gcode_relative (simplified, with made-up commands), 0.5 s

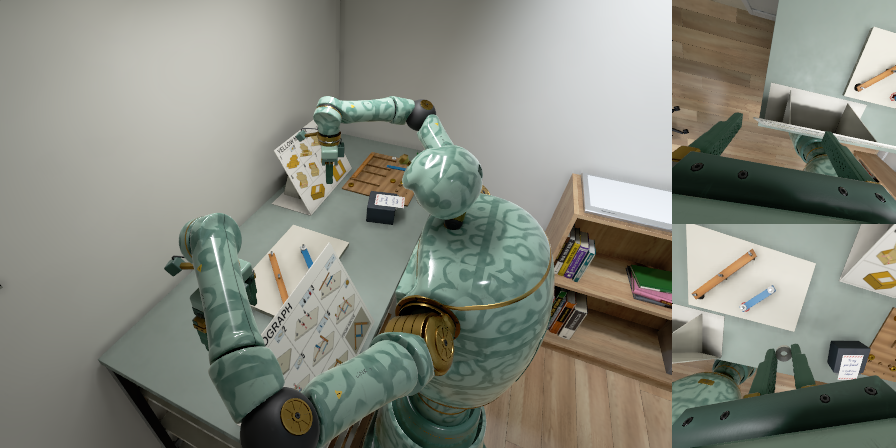R 503 -243 317, 0 0 -100, 47 -88 0, 21. L 417 344 344, 0 0 -100, 0 -100 0, 110. Base. Camera 56 654 937, 33 -70 -63, -90 -43 1

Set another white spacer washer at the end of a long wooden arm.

T1 G91 G1 X-0.3 Y1.3 Z-1.2 A0.0 B0.0 C0.0 S0.0
M100 (base) 2.0 14.3 0.0
